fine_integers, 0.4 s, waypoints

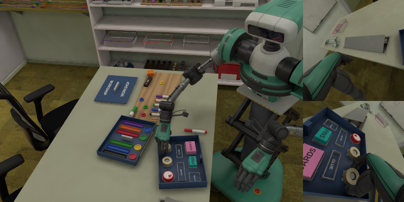R 559 -180 26, 0 0 -100, 79 61 0, 54, tips 14 11 124, 24 80 126, 6 80 126, -10 42 57, -22 41 52. L 552 294 246, 1 0 -100, -100 0 -1, 96, tips 15 12 123, 21 -106 124, 4 -106 125, -13 -107 122, -28 -104 102. Base. Camera 1216 642 1196, -45 -63 -63, -78 62 -6
55942,-18009,2590,-13869,-28188,-56,5404,1431,1128,12450,2354,8021,12575,609,8043,12585,-1034,4210,5670,-2242,4149,5201,55181,29383,24582,-22166,22181,-146,9600,1505,1202,12308,2109,-10568,12423,399,-10621,12530,-1253,-10690,12154,-2813,-10439,10221,0,0,0

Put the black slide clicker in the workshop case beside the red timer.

55876,-18068,4756,-13869,-28188,-56,5008,1490,1552,12449,2354,7831,12571,609,7751,12582,-1030,3994,6656,-2128,3856,5928,55166,29376,24593,-22166,22180,-146,9600,1505,1202,12307,2109,-10567,12423,399,-10621,12530,-1253,-10690,12154,-2813,-10439,10221,6,1,2
